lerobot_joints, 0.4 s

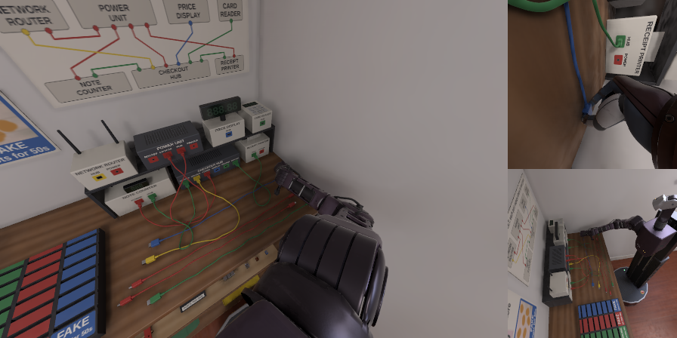R joints -18 47 16 85 -3 -49 12, 332 -622 11, -21 -68 -70, 95 -30 1, 8, tips 12 24 104, 13 52 106, 5 37 60, -8 34 53, -18 33 48. Torso joints 699. Base. Head -52 45. Camera 100 -67 623, 44 -56 -71, -79 -61 0
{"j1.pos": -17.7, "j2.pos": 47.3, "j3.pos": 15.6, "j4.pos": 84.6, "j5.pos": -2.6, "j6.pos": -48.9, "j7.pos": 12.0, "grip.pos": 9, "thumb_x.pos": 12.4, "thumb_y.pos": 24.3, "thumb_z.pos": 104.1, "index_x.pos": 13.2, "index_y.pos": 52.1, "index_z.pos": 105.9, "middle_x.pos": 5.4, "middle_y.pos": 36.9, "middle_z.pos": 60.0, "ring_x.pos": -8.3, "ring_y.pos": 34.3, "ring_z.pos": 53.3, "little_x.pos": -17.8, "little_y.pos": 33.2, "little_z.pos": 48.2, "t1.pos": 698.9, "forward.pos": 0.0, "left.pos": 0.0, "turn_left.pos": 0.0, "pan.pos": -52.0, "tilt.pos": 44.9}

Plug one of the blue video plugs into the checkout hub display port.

{"j1.pos": -17.7, "j2.pos": 47.3, "j3.pos": 15.5, "j4.pos": 84.4, "j5.pos": -2.5, "j6.pos": -48.7, "j7.pos": 12.0, "grip.pos": 0, "thumb_x.pos": 14.3, "thumb_y.pos": 44.0, "thumb_z.pos": 96.6, "index_x.pos": 17.1, "index_y.pos": 29.1, "index_z.pos": 95.9, "middle_x.pos": 5.4, "middle_y.pos": 36.9, "middle_z.pos": 56.1, "ring_x.pos": -8.3, "ring_y.pos": 34.3, "ring_z.pos": 50.6, "little_x.pos": -16.9, "little_y.pos": 34.3, "little_z.pos": 45.1, "t1.pos": 698.8, "forward.pos": 0.0, "left.pos": 0.0, "turn_left.pos": 0.0, "pan.pos": -51.9, "tilt.pos": 44.9}
